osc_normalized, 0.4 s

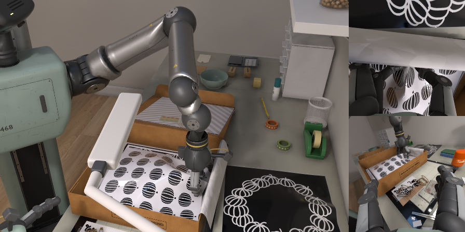R 556 -15 126, -5 97 -22, 99 3 -10, 126, tips 0 -75 145, 23 74 147, 0 74 147, -23 74 147. L 522 372 26, 5 4 -100, 69 -72 1, 21, tips 0 26 143, 23 -82 144, 0 -13 142, -23 -82 144. Camera 1146 -97 766, -72 44 -54, 52 85 1

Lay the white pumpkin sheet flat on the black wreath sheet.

[0.000, 0.001, 0.000, 0.000, 0.000, 0.000, -1.00, 0.000, 0.000, 0.000, 0.000, 0.000, 0.000, 0.000, 0.000, 0.000, 0.000, 0.000, 0.000, -0.002, 0.001, 0.021, 0.000, 0.000, 0.000, 0.90, 0.000, -0.045, -0.014, 0.000, -0.022, -0.014, 0.000, 0.065, -0.026, 0.000, -0.022, -0.014]
